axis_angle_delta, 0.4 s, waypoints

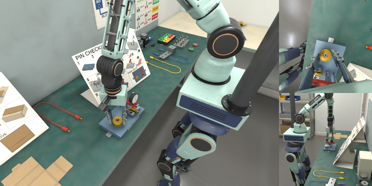R 317 261 65, 0 0 -100, 90 44 0, 46. Base. Camera 14 589 636, 37 -63 -68, -86 -51 1

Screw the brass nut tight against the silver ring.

position: 0.0 0.0 0.0; rotation: 0.00 0.00 -1.00 55.2; gripper: 3.7
base: 0.0 0.0 0.0
